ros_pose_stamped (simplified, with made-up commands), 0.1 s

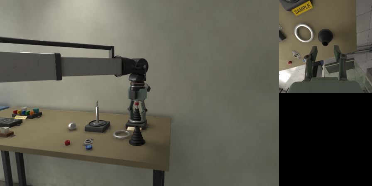R 809 -424 123, 0 0 -100, -15 -99 0, 51. Camera 108 -690 368, 92 34 -18, 35 -94 1
pose: {position: {x: 0.8086, y: -0.4237, z: 0.1233}, orientation: {x: -0.997, y: 0.075, z: 0.000, w: 0.000}}
gripper: {position: 0.0509}

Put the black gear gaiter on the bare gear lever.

pose: {position: {x: 0.8086, y: -0.4237, z: 0.1223}, orientation: {x: -0.997, y: 0.075, z: 0.000, w: 0.000}}
